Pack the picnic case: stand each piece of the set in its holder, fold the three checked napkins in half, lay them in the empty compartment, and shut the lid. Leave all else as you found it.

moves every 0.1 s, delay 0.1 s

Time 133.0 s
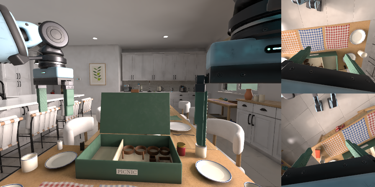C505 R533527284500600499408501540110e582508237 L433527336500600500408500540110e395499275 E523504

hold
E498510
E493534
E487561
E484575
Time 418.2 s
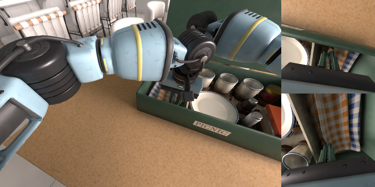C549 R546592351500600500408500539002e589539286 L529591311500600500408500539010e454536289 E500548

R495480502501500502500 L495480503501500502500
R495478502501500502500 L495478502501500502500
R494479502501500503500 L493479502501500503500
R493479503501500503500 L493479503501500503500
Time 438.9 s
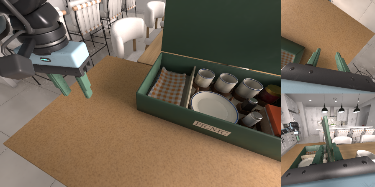C549 R630524324414498552551481584027e641543229 L457561297500600500401500514049e386525274 E500548

R496500491504499499500
R494500486506499497500
R493500483508499496500
R492501481509498495500
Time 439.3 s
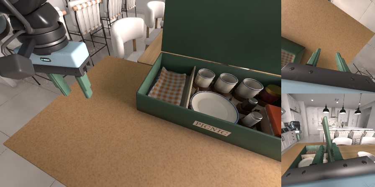C549 R629524320414497550550476583027e642543225 L457561297500600500401500514049e385525274 E500548

R492502481510498495497
R492503481510498495500
R492504481509498495500
R492505481509498495500
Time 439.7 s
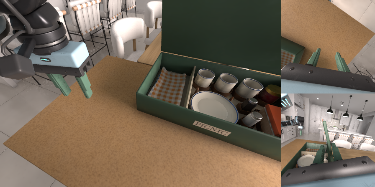C549 R625524312412496547545460580024e643542216 L457561297500600500401500514049e385525274 E500548

R492506482509498495500
R493507482509499495500e501498482
R493507482509499495500e501500483
R493508482509498495500
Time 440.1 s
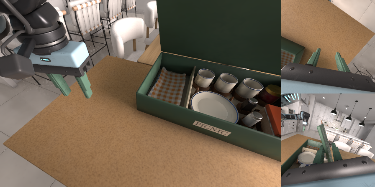C549 R622527303411496545540446574024e643540207 L457561297500600500401500514049e386525274 E500548

R492508482509498495500
R492511482509498495500
R493511483509499495500
R493512483509499495500
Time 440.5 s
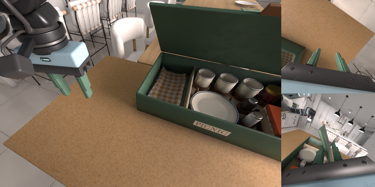C549 R618531295409497542533433566024e643539199 L457561297500600500401500514049e386525274 E500548

R493512483509498495500
R493513484509498494500
R493514484508499494500
R493515484508499495500
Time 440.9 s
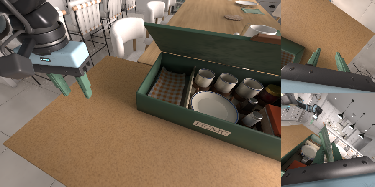C549 R615537288408499540526422557024e642538192 L457561297500600500401500514049e385525274 E500548

R494515485509499495500
R494516486509499494500
R494517486509499494500
R494518486509499495500
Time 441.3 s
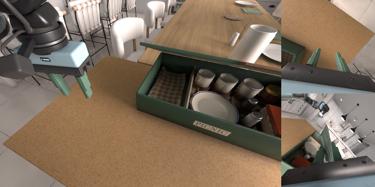C549 R612544281408502539518413546024e640538186 L457561297500600500401500514049e385525274 E500548

R495519487508499495500
R495520488508499494500
R495520489509499494500e497508490
R496519490508499495500e497517490
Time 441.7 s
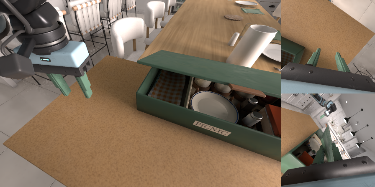C549 R610552275408504538510406534024e639538181 L457561297500600500401500514049e385525274 E500548

R497516492506499496500e497523491
R498513494505499497500e497524493
R498509496504500497500e498518496
R499505498e498509497
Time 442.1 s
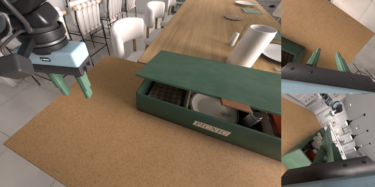C549 R608559272408506538503403523024e637547177 L457561297500600500401500514049e385525274 E500548

hold
hold
hold
R499501499500499497506
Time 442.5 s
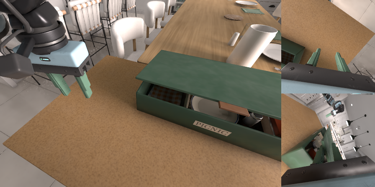C549 R608561271408507538502402522025e637549176 L457560297500600500401500514049e385525274 E500548

R498502498500499493511e500504499
R498503498499498490500e499507500 Le500500500
R498503499497498489500e500505502
R498505501496498487500
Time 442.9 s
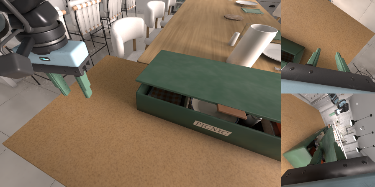C549 R607562271408516536492403522037e637551176 L457560297500600500401500514049e386525274 E500548

R498507501496497485500
R499508501496497485500
R499508500496498485500
R499508500496499484500
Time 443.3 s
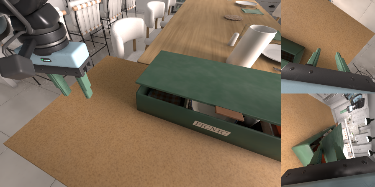C549 R607565271413537531470408527037e638549178 L457561297500600500401500514049e386525274 E500548

R499508500496498485500e502498504
R500507500497498487500
R500506500498499489500
R500505500498499492500
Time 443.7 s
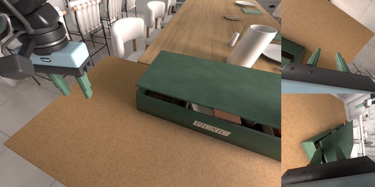C549 R607569271423558526450419531037e639547180 L457561297500600500401500514049e385525274 E500548

R500502500499499495500
R500501500500500497500
hold
hold
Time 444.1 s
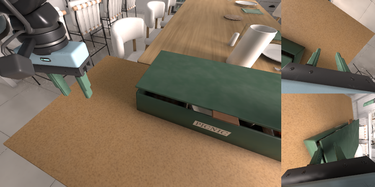C549 R607570271428565524442425532037e639546181 L457561297500600500401500514049e385525274 E500548

hold
R501500499
R501501499501500500500
R502501499502500499500
R502501499
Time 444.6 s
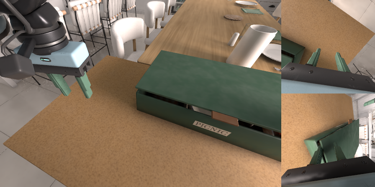C549 R607571270428565525442425531036e639546180 L457561297500600500401500514049e385525274 E500548

R502500499501500500500
R502500499501500500500
R502501499502500499500
R502501499
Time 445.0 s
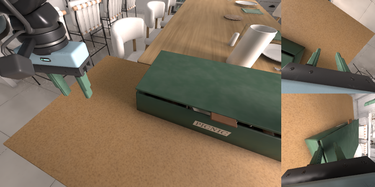C549 R608571270429565526442424530036e638546179 L457561297500600500401500514049e385525274 E500548

R502502499501500499503
R503502498501500499500
R504504498501500499500
R504504498
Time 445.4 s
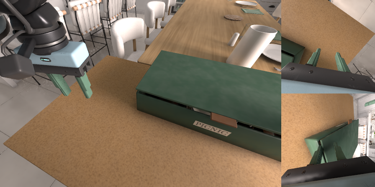C549 R608571270429565528441424527037e638547178 L457561297500600500401500514049e386525274 E500548

R501500500
hold
hold
hold
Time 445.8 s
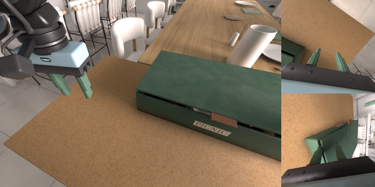C549 R608571270429565528441424527038e638547178 L457561297500600500401500514049e386525274 E500548

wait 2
R502501500
hold
R503501500
hold
R503501499
R502499499
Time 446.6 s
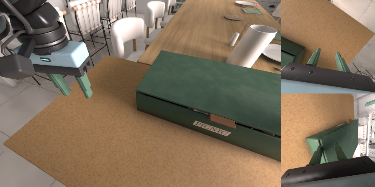C549 R609572270430565528441424527039e638547178 L457561297500600500401500514049e385525274 E500548

R501500499
R501501499
R502501499
R502501499
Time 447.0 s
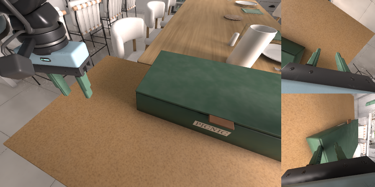C549 R610572269430566528440425527039e638547178 L457561297500600500401500514049e386525274 E500548

R501502499
R501503500
R502502500
R502502499
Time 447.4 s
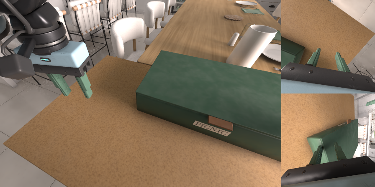C549 R610573269430565528440424527039e638547178 L457561297500600500401500514049e386525274 E500548

hold
R502502499
R503502499
R503501499
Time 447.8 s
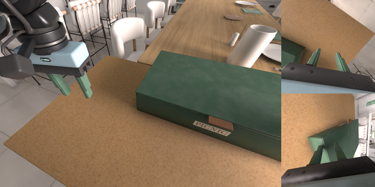C549 R611573269430565528440424527039e638547177 L457561297500600500401500514049e386525274 E500548

R502500499
hold
R501500500
hold
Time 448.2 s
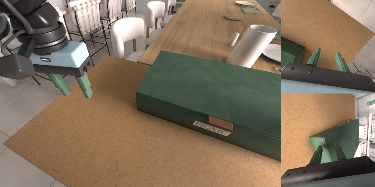C549 R612574268430565528440424527039e637547177 L457561297500600500401500514049e386525274 E500548

hold
R506496497501500500504
R513492494501500500513
R518488491500500499500
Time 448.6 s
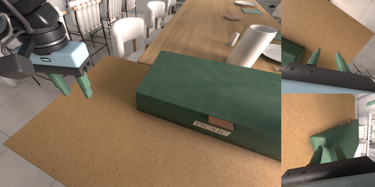C549 R613573268430565528440424527039e637547177 L457561297500600500401500514049e386525274 E500548

R522485489499500498509
R522482487497500495500
R520481485496500492509
R519480485496500491500
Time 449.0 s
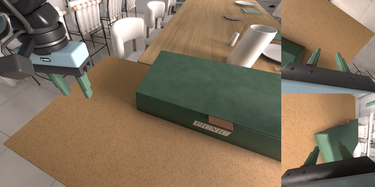C549 R622566263432569527437427528061e637546176 L457561297500600500401500514049e385525274 E500548

R520480484496500491507e501498502
R518482485496500491500
R515484488497500492503
R511488491497500494500
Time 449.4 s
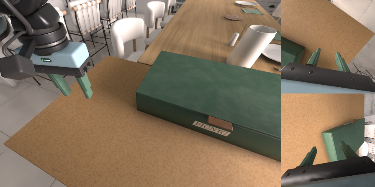C549 R631558256443579523428438532077e637544177 L457561297500600500401500514049e385525274 E500548

R508492494498500496500
R504496497
R501499499
hold
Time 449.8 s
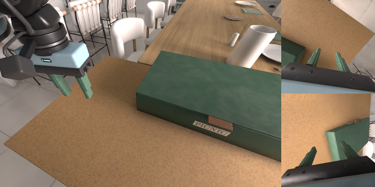C549 R635554254448583521425444534080e638543177 L457561297500600500401500514049e385525274 E500548

hold
hold
hold
hold
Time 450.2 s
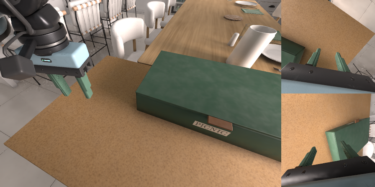C549 R635554253448583521425444534080e638543177 L457561297500600500401500514049e385525274 E500548

hold
hold
hold
hold
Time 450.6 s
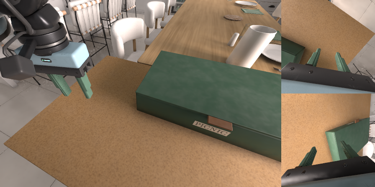C549 R635554253448583521425444534080e638543177 L457561297500600500401500514049e385525274 E500548

done
